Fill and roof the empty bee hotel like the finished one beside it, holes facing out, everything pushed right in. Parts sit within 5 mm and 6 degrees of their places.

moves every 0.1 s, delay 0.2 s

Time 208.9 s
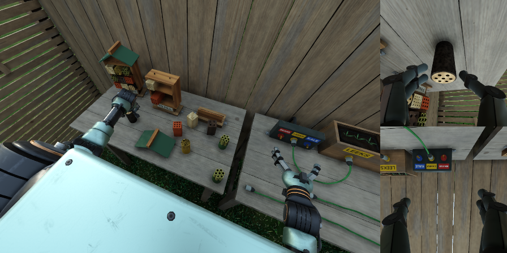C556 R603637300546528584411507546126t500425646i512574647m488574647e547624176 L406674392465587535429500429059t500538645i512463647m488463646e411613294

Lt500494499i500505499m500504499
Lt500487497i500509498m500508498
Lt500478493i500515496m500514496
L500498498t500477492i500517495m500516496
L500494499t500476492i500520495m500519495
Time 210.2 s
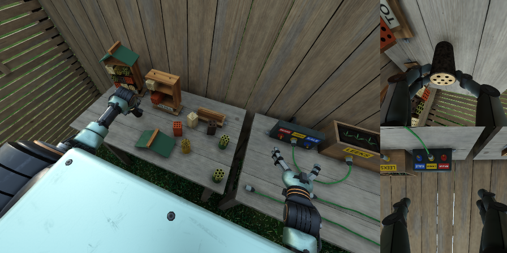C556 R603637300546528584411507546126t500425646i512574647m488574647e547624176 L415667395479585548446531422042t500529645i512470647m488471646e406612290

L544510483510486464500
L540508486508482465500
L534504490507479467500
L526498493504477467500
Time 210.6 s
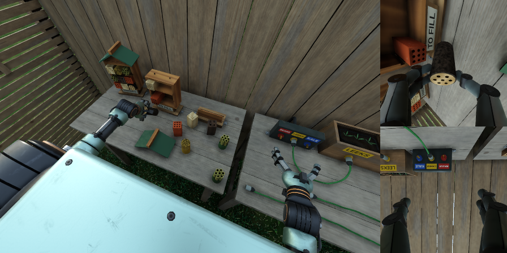C556 R603637300546528584411507546126t500425646i512574647m488574647e547624176 L435671391510577563487564424041t500529645i512470647m488471646e402614280

L517492493501476467500
L514492492499478467500
L514498490498480465500
L516501490497482464500
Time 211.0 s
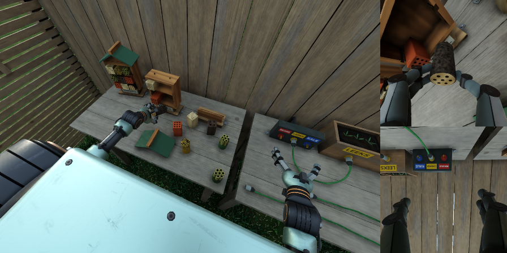C556 R603637300546528584411507546126t500425646i512574647m488574647e547624177 L447670388521565573544561434041t500529645i512470647m488471646e404618273

L518503491497483464500
L516502493497486470500
L512501495498490477500
L507499497499494486500
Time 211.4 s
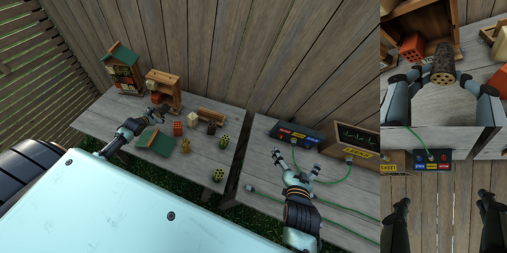C556 R603637300546528584411507546126t500425646i512574647m488574647e547624177 L454670385531554578584523450041t500529645i512470647m488471646e406620268

L504498498500497492500
hold
hold
L500499499500500500500
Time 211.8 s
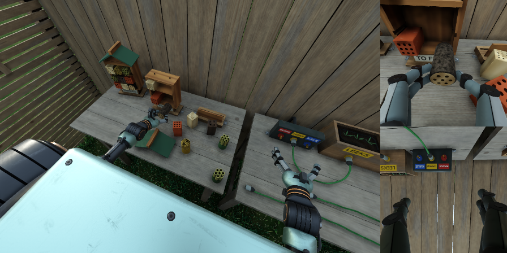C556 R603637300546528584411507546126t500425646i512574647m488574647e547624177 L458671384535548580591501459041t500529645i512470647m488471646e408621266

hold
hold
L500499500503499503500
L501500502505498504500
L503500506504498503500
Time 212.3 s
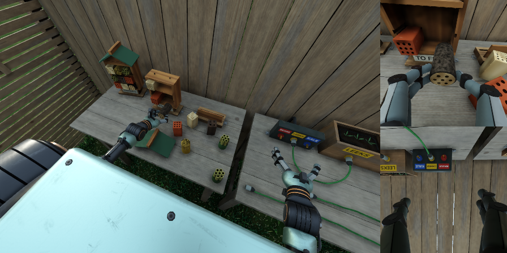C556 R603637300546528584411507546126t500425646i512574647m488574647e547624177 L458671383536548580591500460041t500529645i512470647m488471646e409621266

L505499510
L505498511
L506498512
L507499514
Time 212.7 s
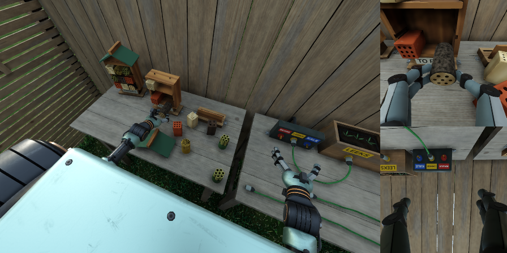C556 R603637300546528584411507546126t500425646i512574647m488574647e547624177 L459671387532545583592506462041t500529645i512470647m488471646e413623266

L509499516
L510498518
L511499519
L510499519
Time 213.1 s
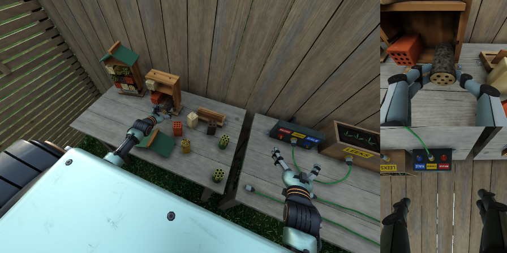C556 R603637300546528584411507546126t500425646i512574647m488574647e547624177 L462671393532545583592505462041t500529645i512470647m488471646e418625272

L508499518
L507499514
L505499509
L502499504
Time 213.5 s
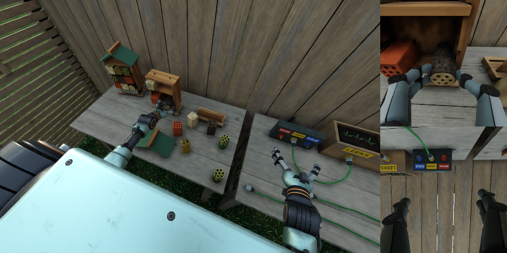C556 R603637300546528584411507546126t500425646i512574647m488574647e547624177 L466671402532545583592505462041t500529645i512470647m488471646e425625279

L501499502
hold
hold
L500500500
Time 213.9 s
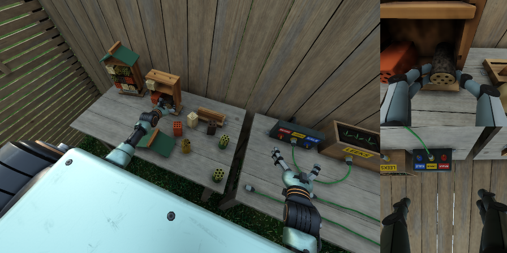C556 R603637300546527585411507546126t500425646i512574647m488574647e547624177 L468671405532545583592505462041t500529645i512470647m488471646e427625282

hold
hold
hold
L501499501499500500500t500480494i500518495m500516496
L501499502t500492498i500507499m500507499
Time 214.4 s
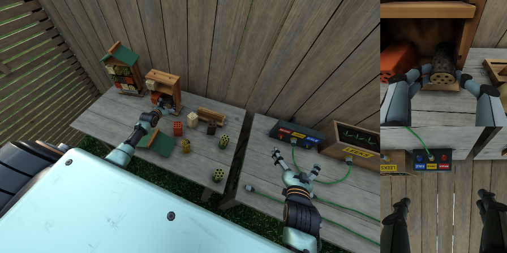C556 R603637300546528584411507546126t500425646i512574647m488574647e547624177 L468671404532545583592505462041t500529645i512470647m488471646e427625282

L501499502499500501500t500501500i500499500m500499500
Lt500502500i500498500m500498500
Lt500503500i500497500m500497500
L501499501t500504500i500496500m500497500
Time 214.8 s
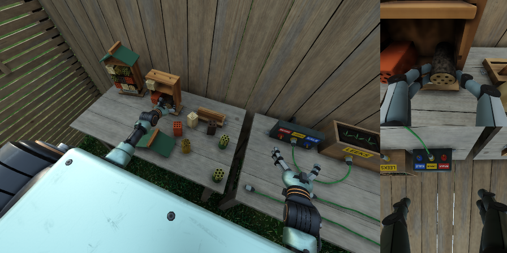C556 R603637300546527585411507546126t500425646i512574647m488574647e547624177 L468671405532547582592505461044t500530645i512469647m488470646e427625283

L499499495501499500500t500508501i500495500m500495500
L496499488t500508501i500496500
L492500480t500510501i500494500m500493500
L490499476t500506500i500495500
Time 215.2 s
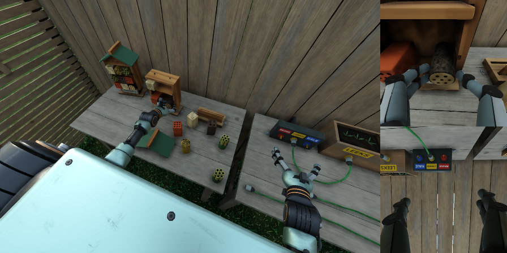C556 R603637300546528584411507546126t500425646i512574647m488574647e547624177 L467672403532546583592506462053t500535645i512464647m488465646e427625281

L490499476500501503500t500504500
L491499480498504508500t500495500i500505500m500505500
L495499489496507515500t500488500i500512500m500512500
L500499497495510520500t500488500
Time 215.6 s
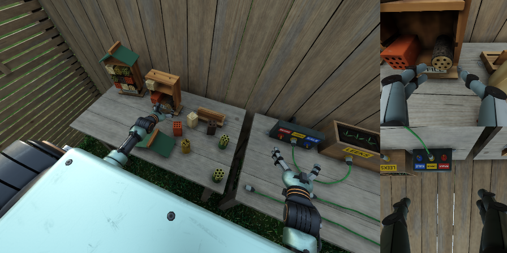C556 R603637300546527585411507546126t500425646i512574647m488574647e547624177 L463672394531548582592509461065t500542645i512460647m488460646e420625274

L502498499495514525500t500488500i500512500m500512500
L501498496495515526500t500492500
L498498490495514526500t500494499i500505499m500505499
L495499487495513525500t500497500i500503500m500502500
